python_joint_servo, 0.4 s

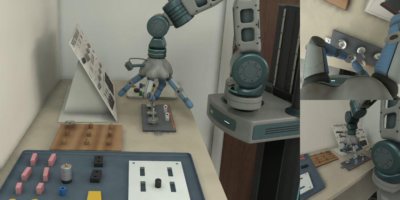R joints -57 85 2 126 0 52 104, 411 3 73, 1 0 -100, -66 -75 -1, 22, tips 0 -21 127, 123 0 138, 0 21 127, -124 0 138. Torso joints 548. Base. Camera 873 1170 504, -34 -89 -32, -94 34 4
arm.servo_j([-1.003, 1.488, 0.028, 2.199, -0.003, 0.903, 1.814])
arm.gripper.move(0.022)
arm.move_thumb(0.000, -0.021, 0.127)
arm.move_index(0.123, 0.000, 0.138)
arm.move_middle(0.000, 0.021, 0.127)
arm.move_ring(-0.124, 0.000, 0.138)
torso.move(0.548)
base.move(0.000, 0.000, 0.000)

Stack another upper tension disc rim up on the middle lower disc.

arm.servo_j([-0.914, 1.548, 0.042, 2.207, -0.006, 0.888, 1.749])
arm.gripper.move(0.008)
arm.move_thumb(0.000, -0.019, 0.126)
arm.move_index(0.127, 0.000, 0.134)
arm.move_middle(0.000, 0.017, 0.125)
